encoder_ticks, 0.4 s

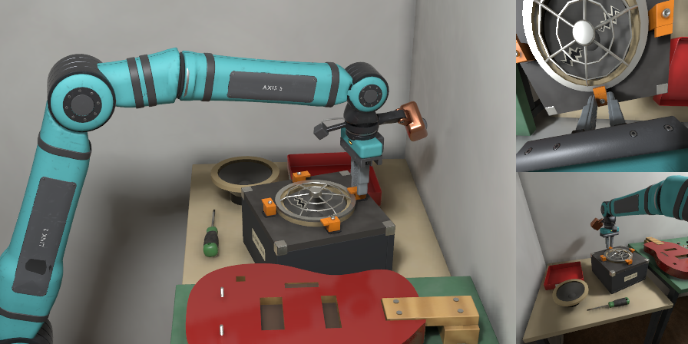R joints 24 14 85 0 80 -5, 741 -297 931, 0 0 -100, 32 95 0, 19. Base. Camera -357 -1456 1814, 52 72 -47, 81 -59 -2
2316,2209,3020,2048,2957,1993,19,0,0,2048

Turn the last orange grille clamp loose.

2316,2211,3016,2049,2962,1621,0,0,0,2048
